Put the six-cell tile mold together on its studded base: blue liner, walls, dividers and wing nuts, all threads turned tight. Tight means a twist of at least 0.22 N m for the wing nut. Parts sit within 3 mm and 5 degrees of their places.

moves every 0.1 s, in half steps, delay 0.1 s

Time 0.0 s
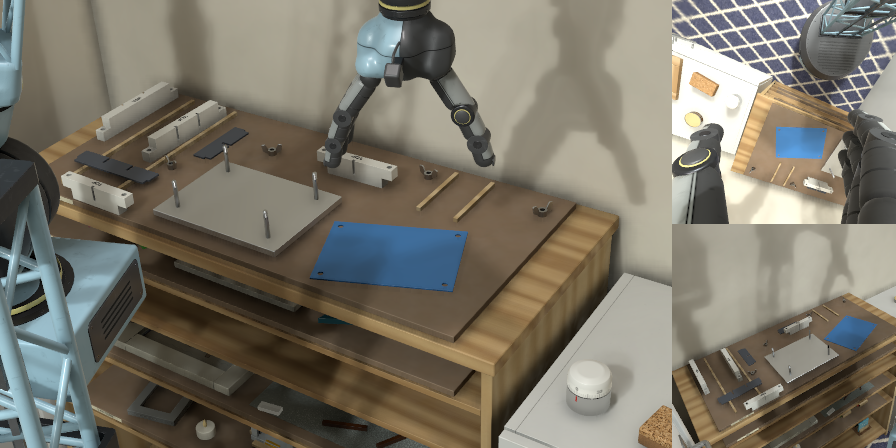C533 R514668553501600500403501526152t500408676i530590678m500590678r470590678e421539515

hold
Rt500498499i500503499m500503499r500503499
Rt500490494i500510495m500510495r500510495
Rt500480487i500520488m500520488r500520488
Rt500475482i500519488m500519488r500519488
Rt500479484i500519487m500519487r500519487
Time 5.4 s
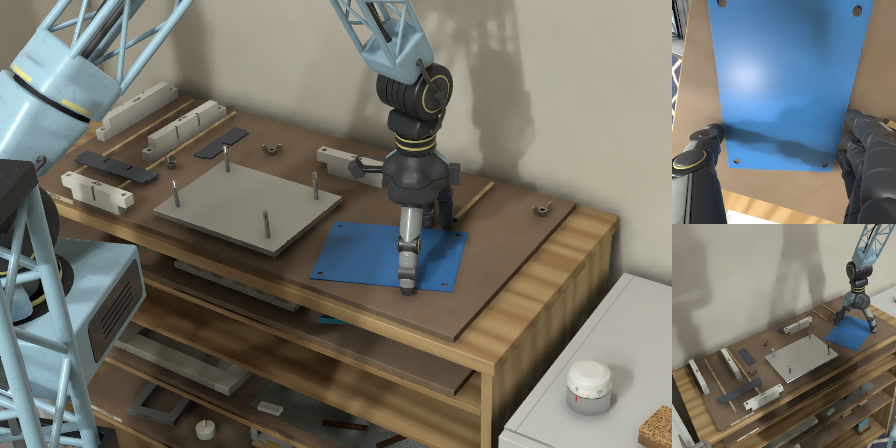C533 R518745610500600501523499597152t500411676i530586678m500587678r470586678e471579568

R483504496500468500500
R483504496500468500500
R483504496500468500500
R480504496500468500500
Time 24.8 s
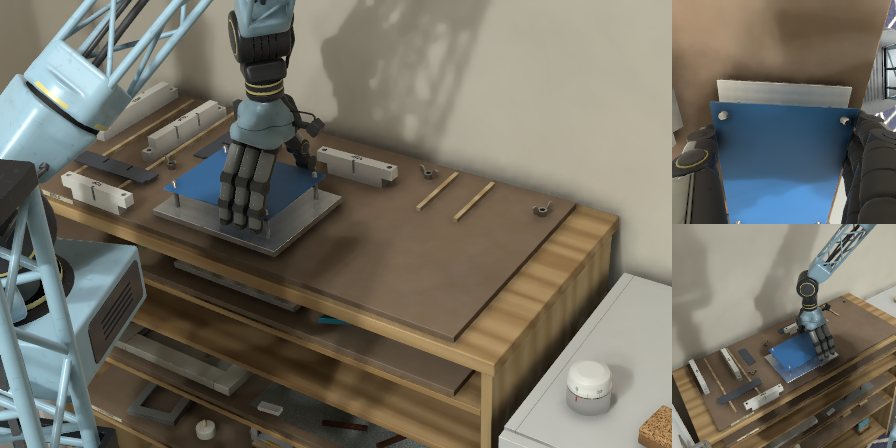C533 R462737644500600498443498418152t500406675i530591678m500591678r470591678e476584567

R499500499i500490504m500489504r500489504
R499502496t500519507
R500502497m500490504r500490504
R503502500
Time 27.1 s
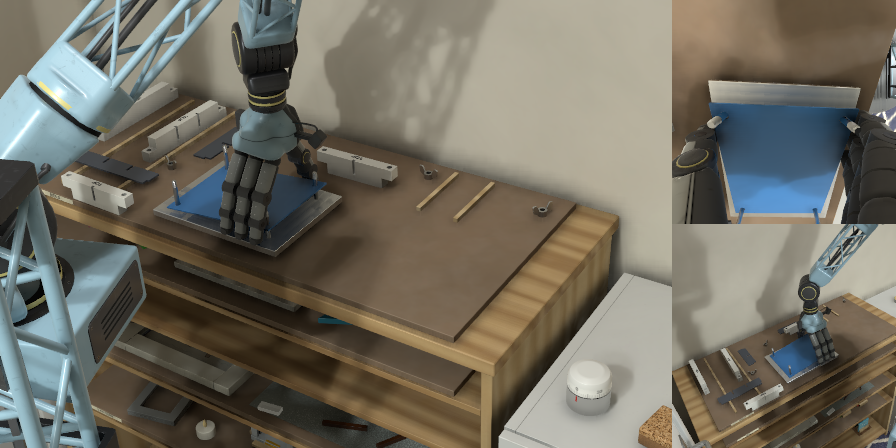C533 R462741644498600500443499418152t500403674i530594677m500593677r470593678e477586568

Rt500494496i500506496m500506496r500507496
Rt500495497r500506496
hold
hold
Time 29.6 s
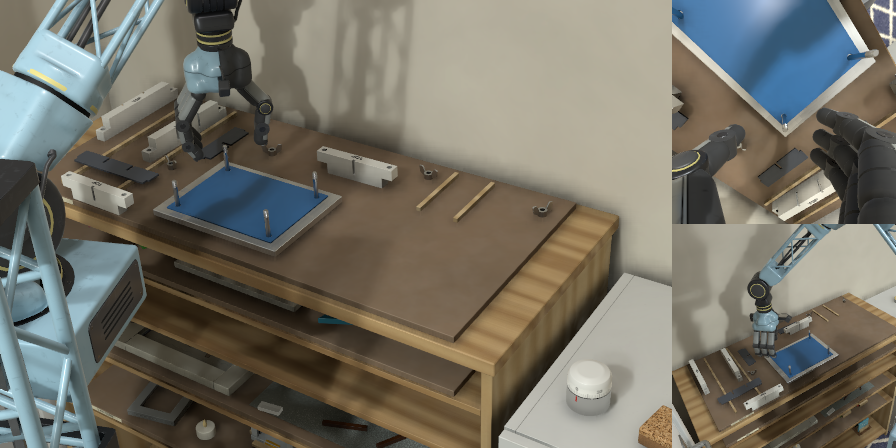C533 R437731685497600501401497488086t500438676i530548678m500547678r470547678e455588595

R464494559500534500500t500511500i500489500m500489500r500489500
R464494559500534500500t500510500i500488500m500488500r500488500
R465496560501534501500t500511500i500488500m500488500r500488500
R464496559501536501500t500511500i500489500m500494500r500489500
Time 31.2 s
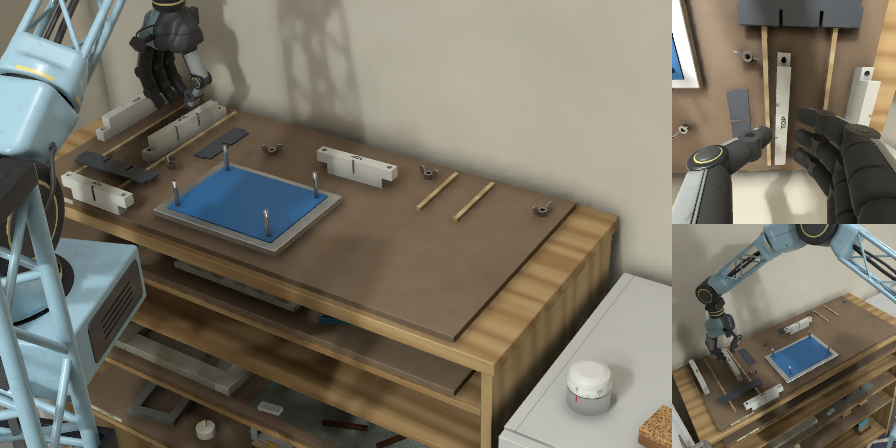C533 R414728722496600502420496560025t500474675i530522677m500522678r470523678e429603620

Ri500503501
hold
hold
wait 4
R501522499
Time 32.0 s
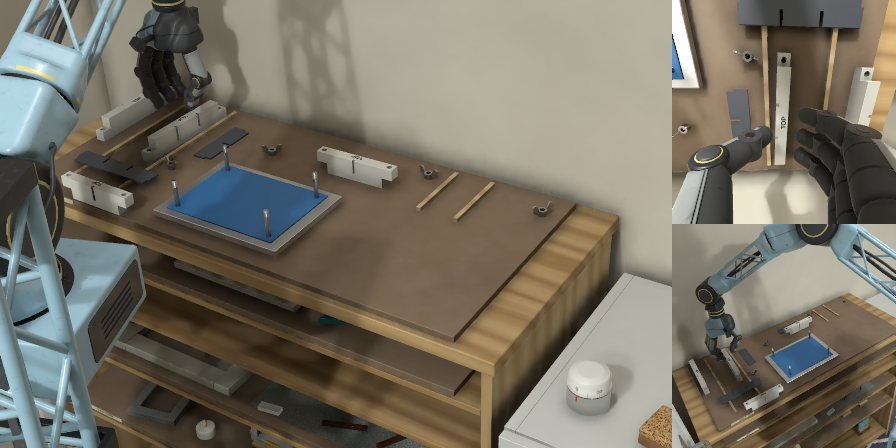C533 R415728722496600503420495560029t500473676i530525678m500525678r470525678e429603620

R501544499e508524509
R501552499e508528512
R503542500e504522510
R500532500e499518508
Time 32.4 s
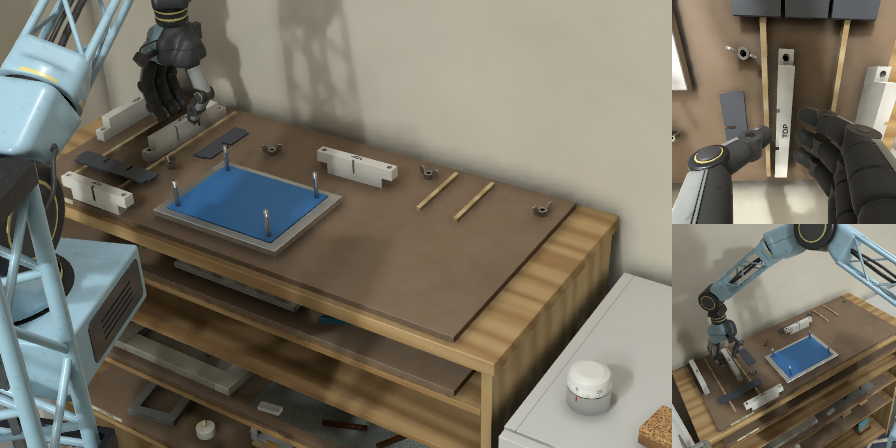C533 R415736722496600502420496560029t500473676i530525678m500525678r470525678e430607621

R499528499e501516507
R500516500
hold
hold
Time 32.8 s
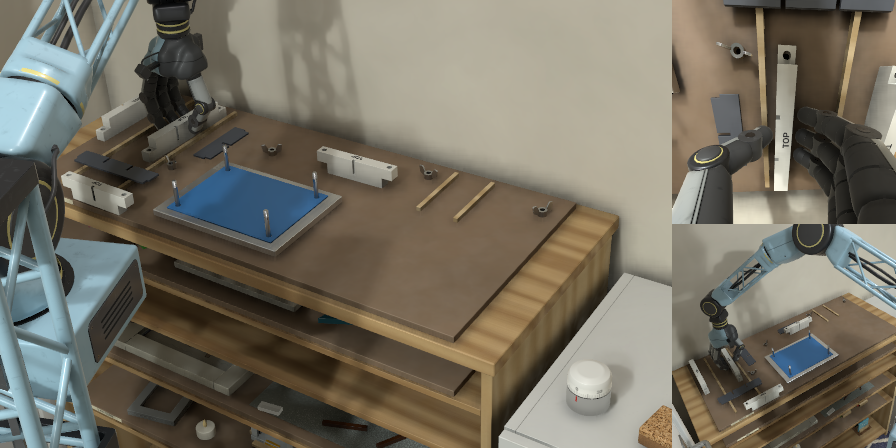C533 R415741722496600502420495560029t500473676i530525678m500525678r470525678e430610623

Rt500501500i500498500m500498500r500499500
Rt500504500i500494500m500495500r500495500
Rt500508500m500492500r500492500
Rt500509500i500494500m500495500r500496500
Rt500504500i500494500m500495500r500495500
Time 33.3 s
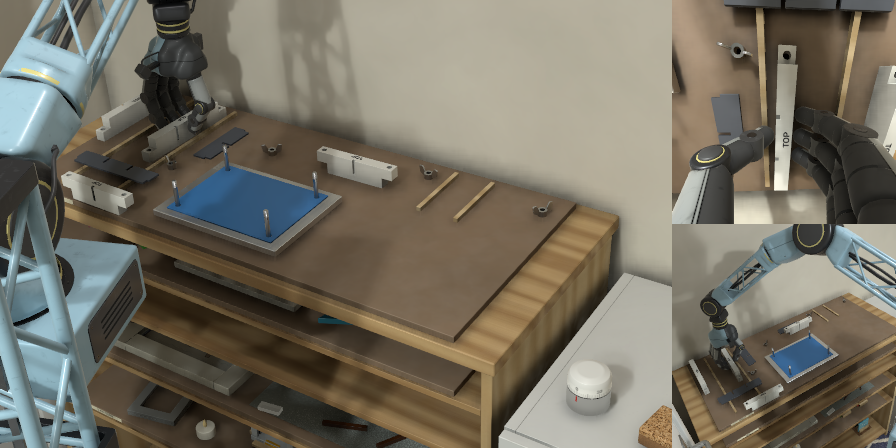C533 R415741722496600503420495560022t500476676i530521678m500521678r470521678e430610623

Rt500500499i500499500m500499500r500499500
Rt500506497i500496498m500495498r500496498
Rt500514494i500493497m500493497r500493497
Rt500519492i500491496m500491496r500491496
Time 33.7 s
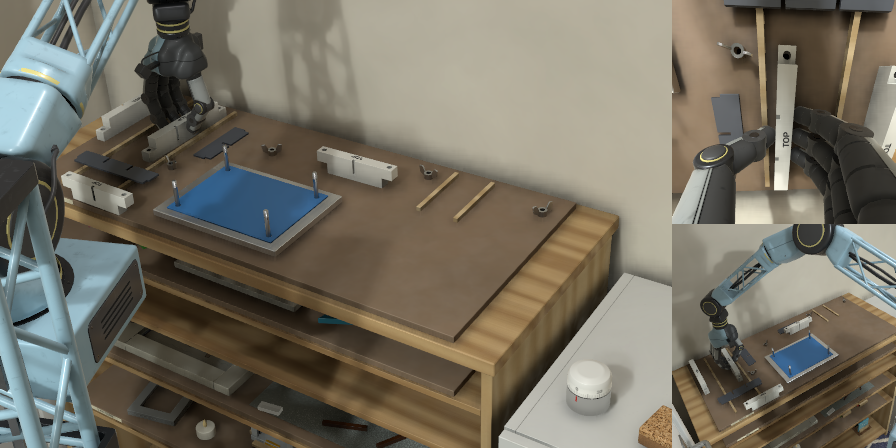C533 R415741722496600503420495560017t500478676i530518678m500518678r470519678e430610623

Rr500492497
Rm500491497r500491497
Rt500517493
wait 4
R501498499
hold
hold
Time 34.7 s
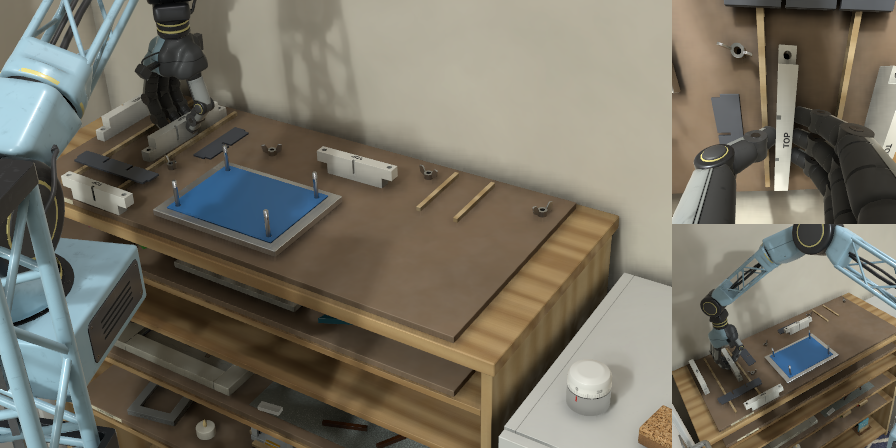C533 R415741722496600503420495560015t500480675i530518678m500518678r470518677e430610623

R500498500
hold
R500482500
R499454499
R502438485501492499500
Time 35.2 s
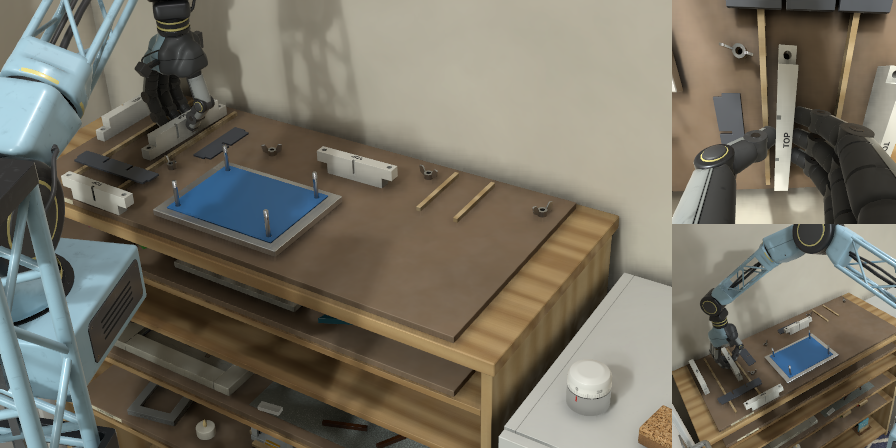C533 R415738722496600502420496560015t500480675i530518678m500518678r470518677e430609622

R508442461501476499500
R518458433499460499500
R527472407499446499500
R528482390499436499500
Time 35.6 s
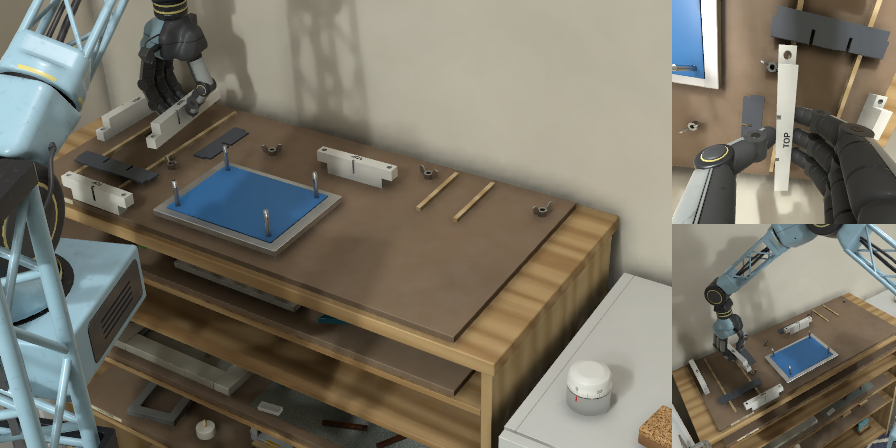C533 R417728712497600502410496543015t500480675i530518678m500518678r470518677e433598615

R528484384499432499500
R528484387497432500500e558452427
R528484387497434500500
R530484386499434501500
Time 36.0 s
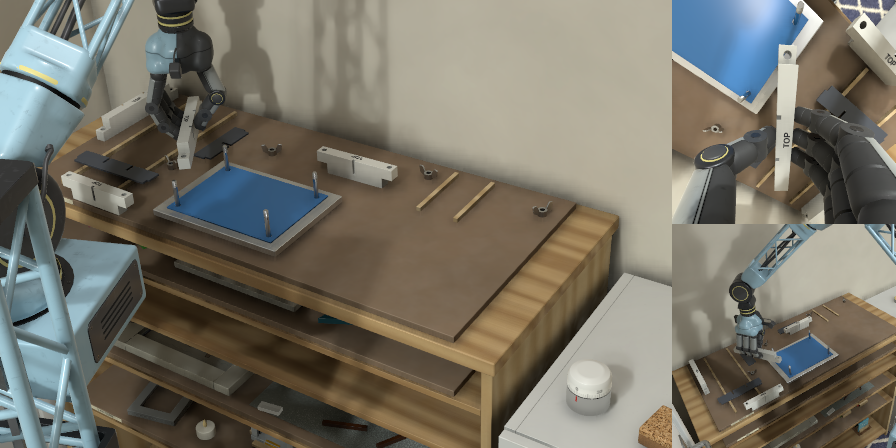C533 R423725688498600501400498495015t500480675i530518678m500518678r470518677e444585600

R527484385499434501500
R528484387496434501500
R528486387496434501500
R528486387499432501500
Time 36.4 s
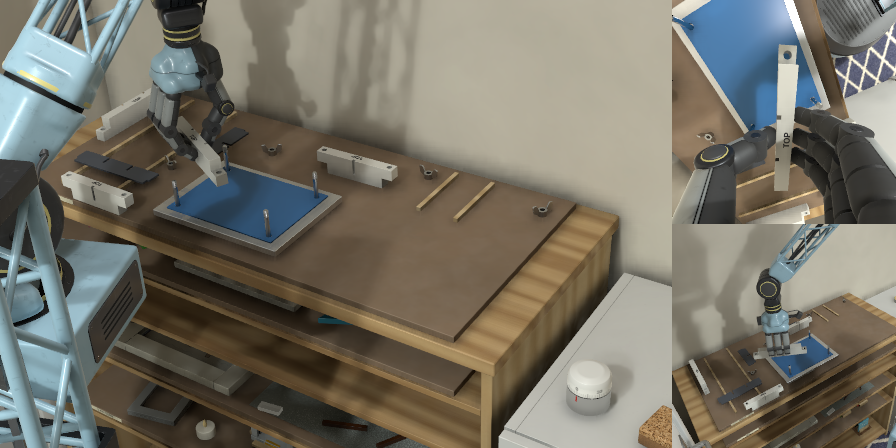C533 R429721664498600499414498449015t500480675i530518678m500518678r470518677e453576584

R528484387499432501500e544474413
R523486411496448501500
R513494457496476501500
R502500493499494501500
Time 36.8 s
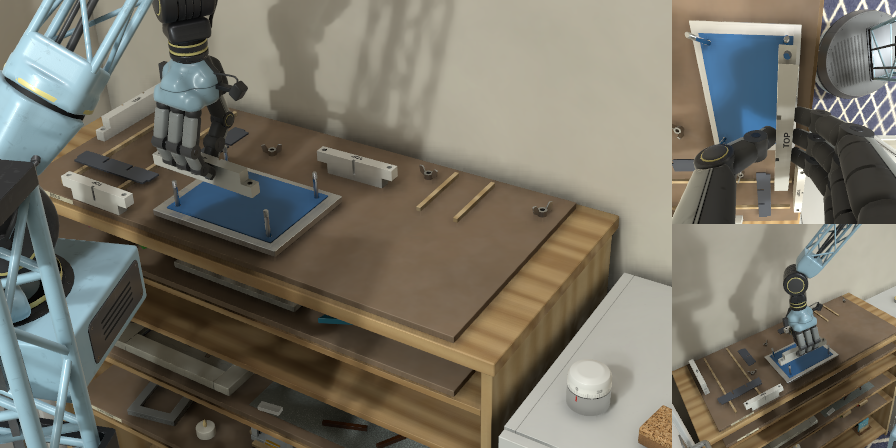C533 R434719643498600498443497418015t500480675i530518678m500518678r470518677e461570566

hold
hold
R510506494499502501500
R518512490
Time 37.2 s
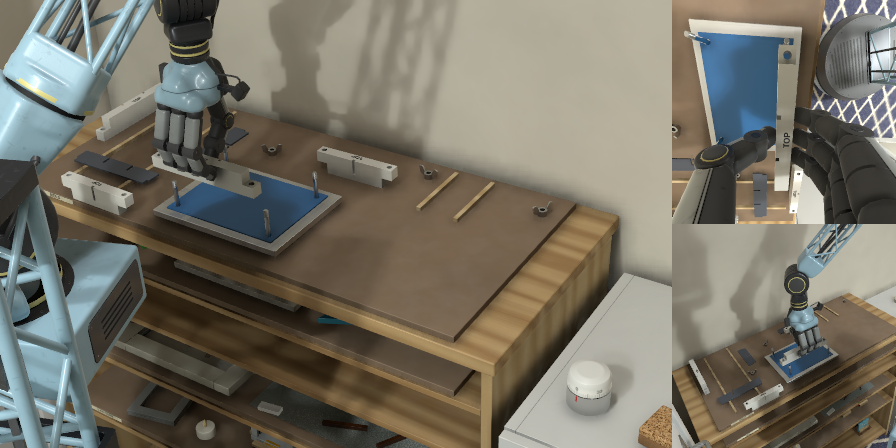C533 R434719643498600498443497418015t500480675i530518678m500518678r470518677e462570565

R522516486499500501500
R521514487
R512516492499500501500
R504516496
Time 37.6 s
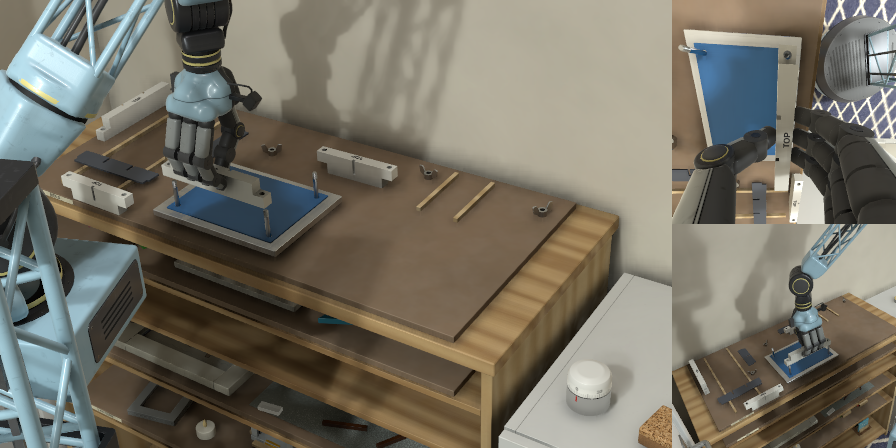C533 R438722641497600497443495418015t500480675i530518678m500518678r470518677e465572564

R500518500
R500520500
R500522500
R499522501
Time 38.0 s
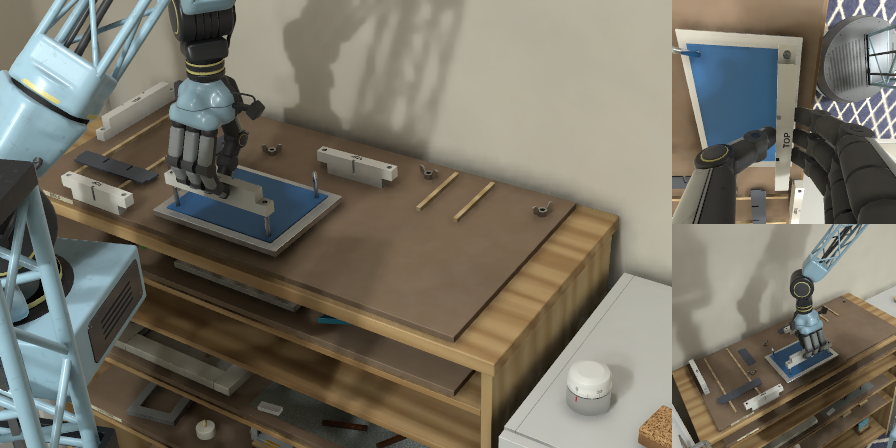C533 R439726640496600496443495418015t500480675i530518678m500518678r470518677e466574566

R499510501
hold
hold
R500504500
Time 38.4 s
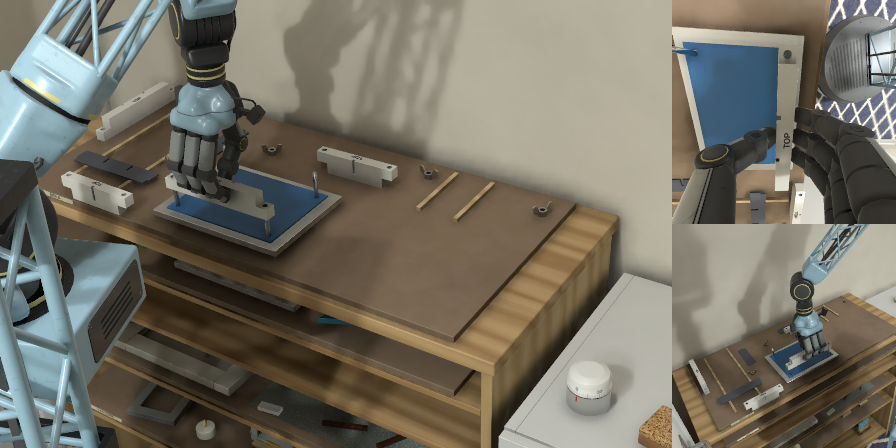C533 R439728640496600496443495418014t500480675i530518677m500518678r470518677e467575568

R500502500
R500502503
hold
R497504503
R496504501
R497504500
R497504497
R500506497
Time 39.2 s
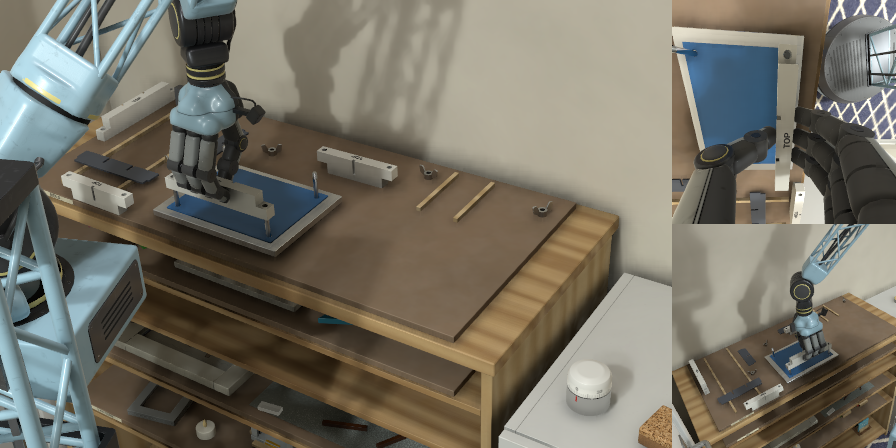C533 R439728640496600496443495418014t500480675i530518677m500518678r470518677e466575568

R503506500
R503506503
hold
R500506503t500516494m500490496
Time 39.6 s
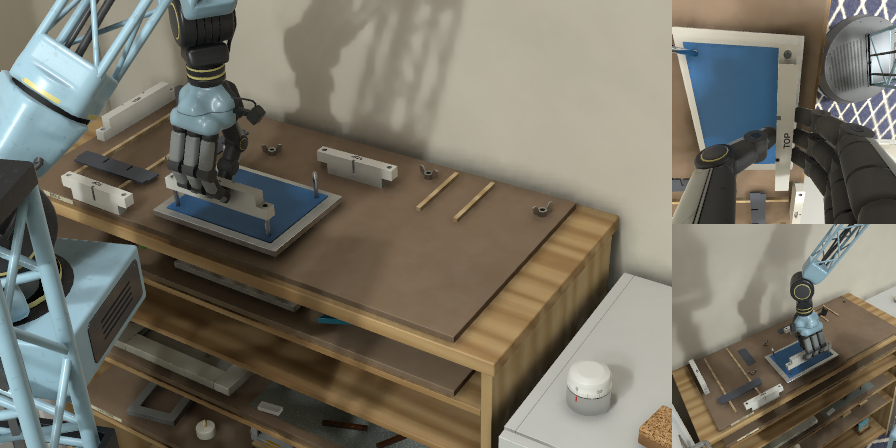C533 R439728640496600496443495418014t500480674i530518677m500518678r470518677e467575568

R497508503
hold
R497508500
hold
R500508500
R500510500
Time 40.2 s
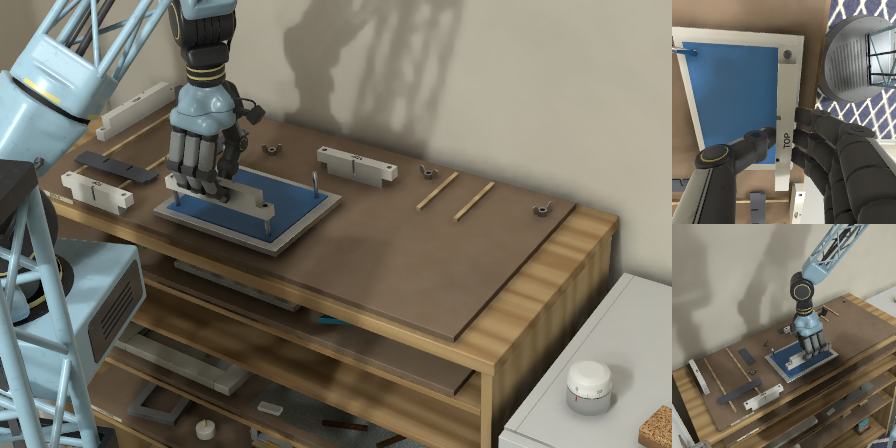C533 R439728640496600496443495418014t500480675i530518677m500518677r470518677e466575568

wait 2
R499506501
R499502501
R500504503
hold
R497504503
R494504502
R494506500
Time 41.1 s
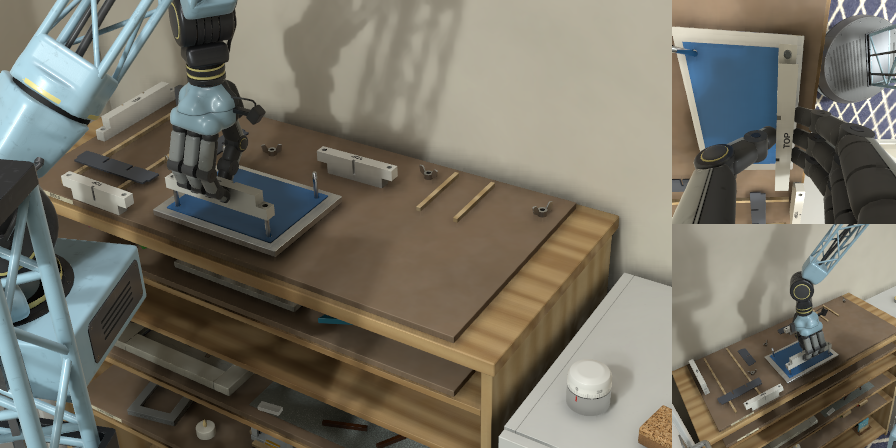C533 R439728640496600496443495418014t500480675i530518677m500518677r470518677e466575568

R496506496
R500506497501500501500
R504506499
R504508502
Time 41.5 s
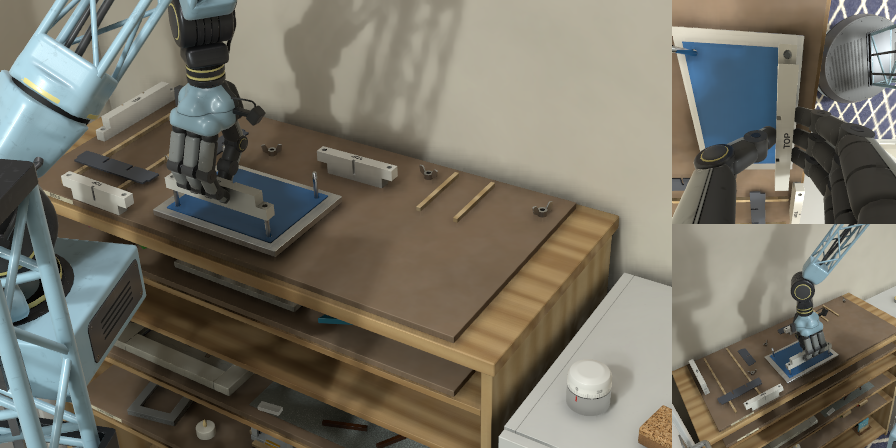C533 R439728640496600497443495418014t500480675i530518677m500518677r470518677e466574567

R502506506
R498500507
R494498505
R494498502i500492498r500489496
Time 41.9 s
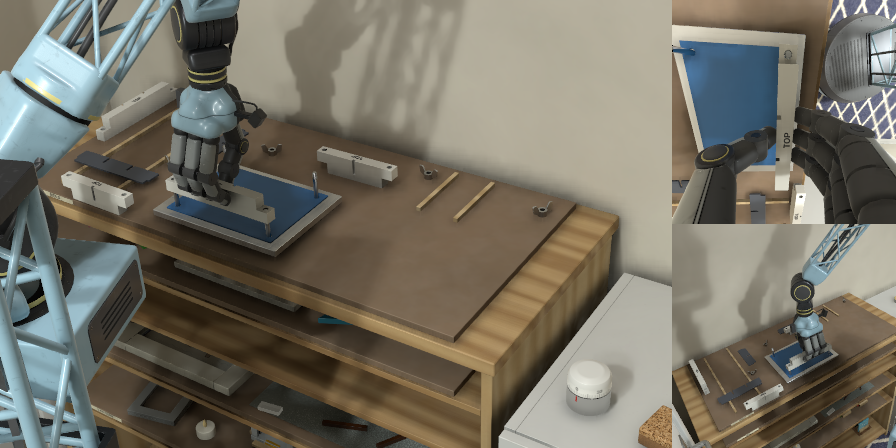C533 R439729640496600497443495418014t500480675i530518677m500518677r470518678e467576568

R494500500
R496500498
R500500500
hold
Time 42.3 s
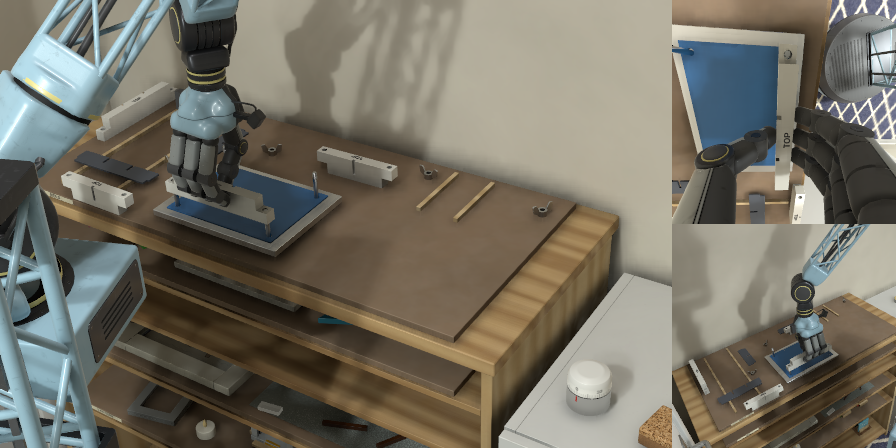C533 R438729640496600497443495418014t500480675i530518678m500518677r470518677e467575568

hold
hold
R499514501
R499528501
R500536503
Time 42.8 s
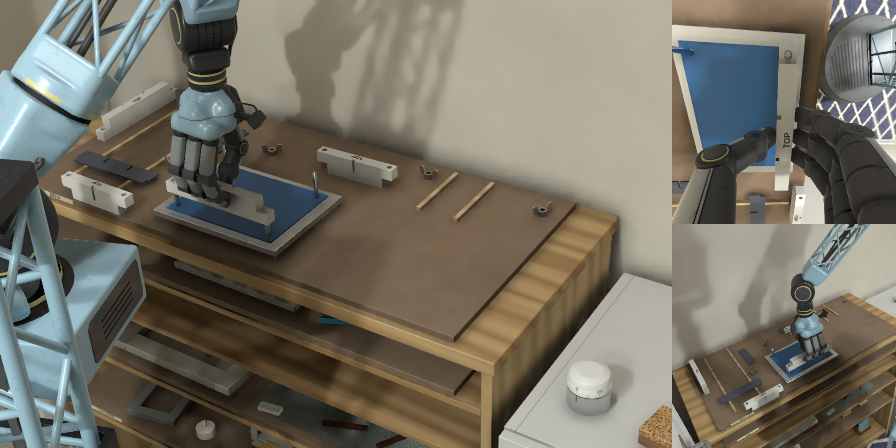C533 R439730640496600497443495418014t500480675i530518678m500518677r470518677e467576569

R499534501t500512496i500493498m500492498r500492498
R499522501t500504498i500498499m500497499r500497499
R499508501t500499500i500501500m500501500r500501500
hold
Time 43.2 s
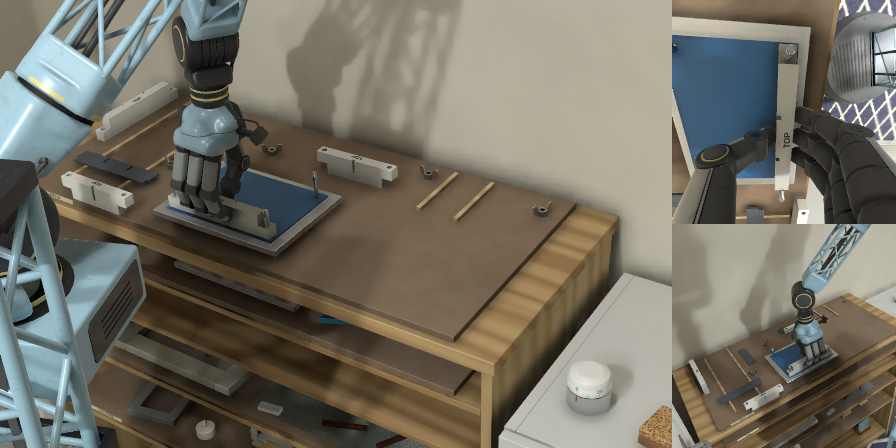C533 R439737640496600497443495418015t500480675i530518678m500518678r470518678e468579573

Rt500499500i500501500m500501500
Rt500499500i500501500r500501500
Rt500497500i500503500m500503500r500503500
Rt500496500i500504500m500504500r500504500
Rm500503500
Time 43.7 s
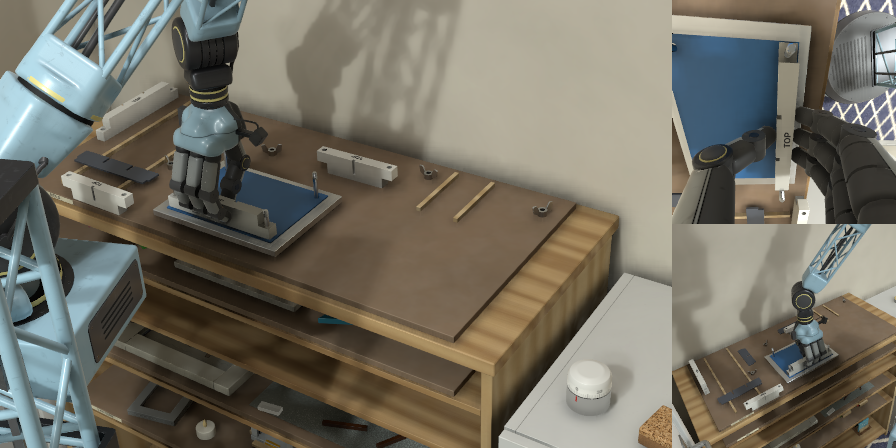C533 R438737640496600497443495418020t500478675i530521678m500521678r470521678e468580573

Ri500503500m500502500
Rt500498500r500501500
Rm500501500r500501500
Rm500501500
Rt500499501
hold
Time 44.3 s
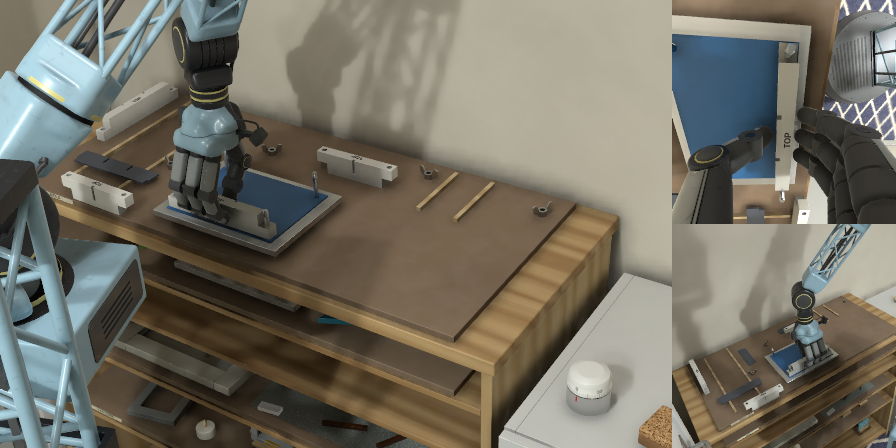C533 R438737640496600497443495418028t500473675i530525678m500525678r470525678e468580573

R500494500
R500468500
R498440504
R489432523499508499500
R474446549499520499500
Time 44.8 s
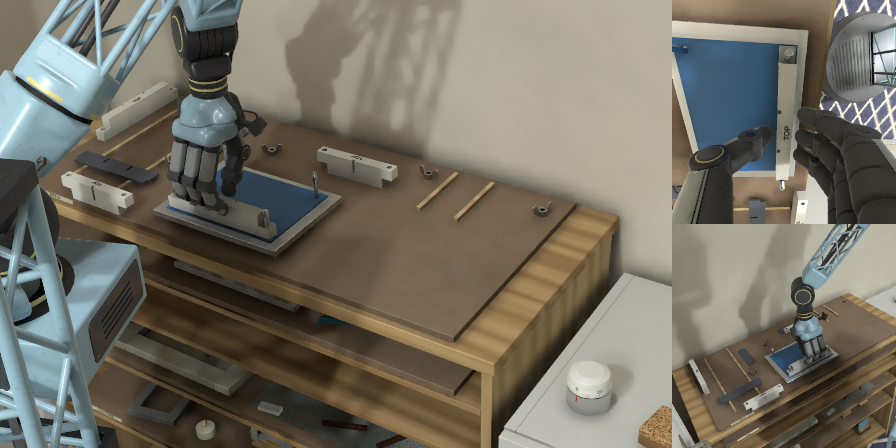C533 R438731641496600497443495418029t500473676i530525678m500525678r470525678e467576569

R461472583499534499500e469504543
R451490602500544500500e466520570
R448500610501548499500e460528581
R446500611500548497500
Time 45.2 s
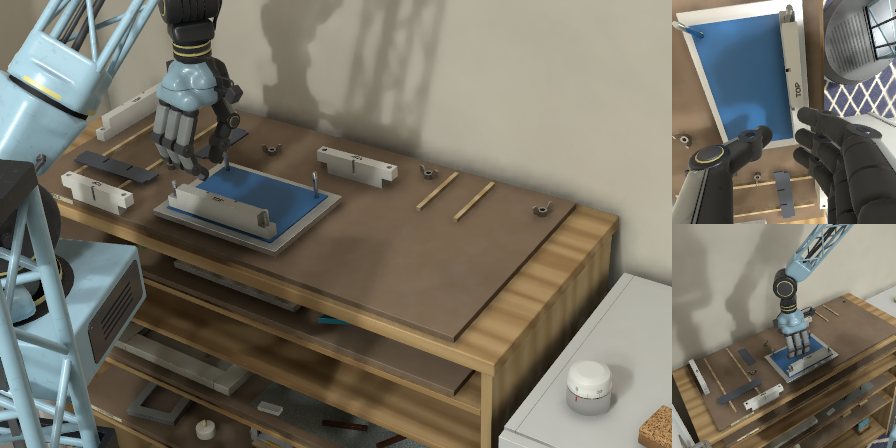C533 R431723656496600497426495433029t500473676i530525678m500525678r470525678e460576577

R447500609500546497500
R446500611501546499500
R446500611501548499500
R448500610501548499500
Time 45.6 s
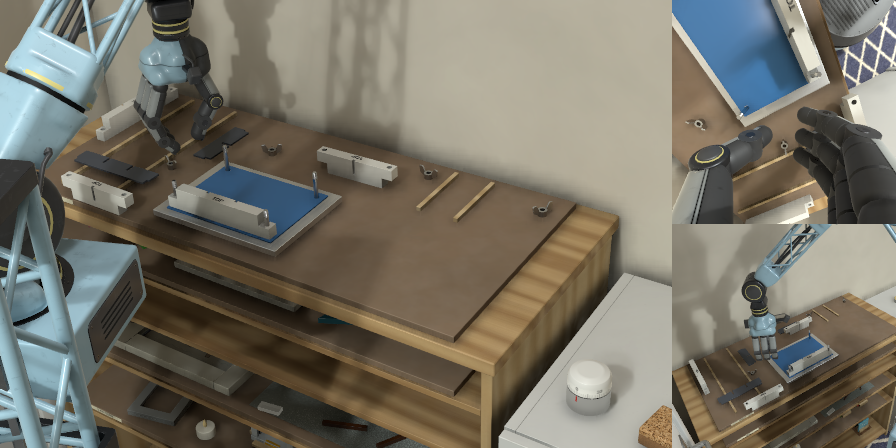C533 R420723679496600498407496462029t500473676i530525678m500525678r470525678e450583594

R448500610501546499500
R447500609503546500500
R446500611503548500500
R448500610501548499500
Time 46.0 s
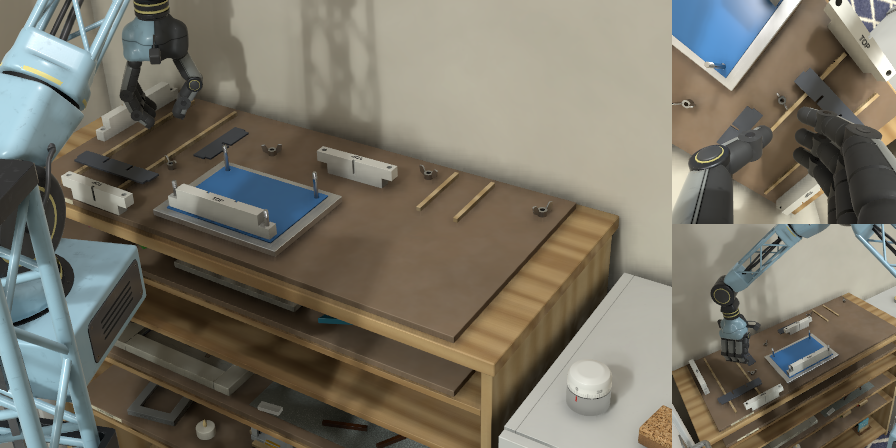C533 R409723703496600499400496496029t500473676i530525678m500525678r470525678e438592609

R448500610501546499500
R448500610503546497500
R450500606504546499500
R451502599503544500500
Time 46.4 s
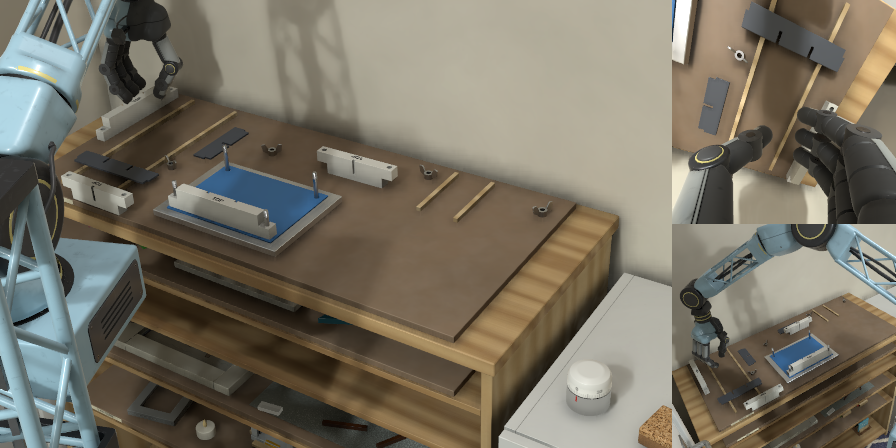C533 R398723726496600500405496531029t500473676i530525678m500525678r470525678e422606623

R461516585503536500500
R470534566503528500500
R483532539501516499500
hold
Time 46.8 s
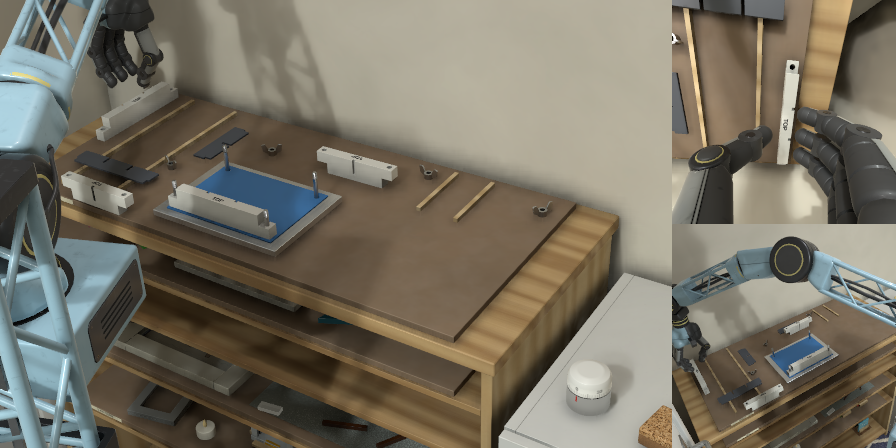C533 R389726744496600502417496555029t500473676i530525678m500525678r470525678e409624633

R501500501503500500500
hold
R503502500
R503518500
